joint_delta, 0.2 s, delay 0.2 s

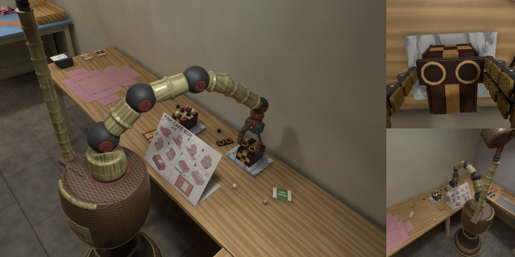R joints 34 46 23 57 0 54 -20, 653 -418 135, 0 0 -100, 24 97 0, 101. Torso joints 312. Base. Camera -511 -721 1222, 66 38 -65, 54 -84 7

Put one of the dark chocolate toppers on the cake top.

R500506502498500494501495 B500500500
